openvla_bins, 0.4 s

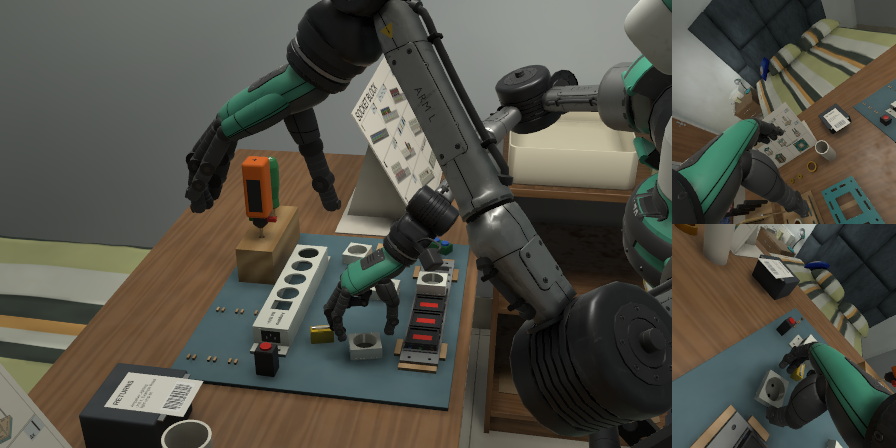R 46 166 1256, 3 89 46, -100 5 -5, 59, tips 15 9 125, 24 84 126, 6 84 126, -10 41 66, -21 39 60. L -63 -27 747, 3 89 46, 98 7 -19, 96, tips 15 12 123, 21 -106 124, 4 -106 125, -13 -107 122, -28 -104 102. Base. Camera 775, -3 -89 -45

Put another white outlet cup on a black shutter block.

129 142 136 128 128 128 159 128 128 128 128 128 128 128 128 128 128 128 128 128 128 128 128 128 128 128 128 128 255 128 128 128 128 128 128 128 128 128 128 128 128 128 128 128 128 128 128
